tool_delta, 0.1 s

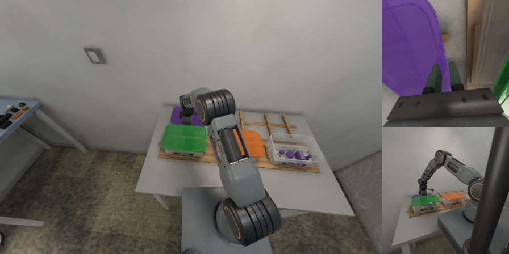R -19 692 566, 0 100 1, -11 1 -99, 20. Base. Head -2 52. Camera 724, 0 79 61, 100 0 0

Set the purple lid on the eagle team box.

R500500501500500500489 B500500500 E499500
